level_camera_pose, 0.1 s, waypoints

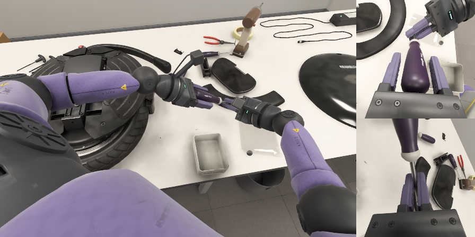R 152 437 340, -58 44 69, 29 -68 67, 5. L 76 388 320, 84 52 14, 17 0 -99, 44. Camera 570, 0 84 54, 100 0 0
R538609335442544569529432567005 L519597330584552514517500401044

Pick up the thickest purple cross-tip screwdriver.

R538609335442544569529432568000 L521598330585550515517500402044
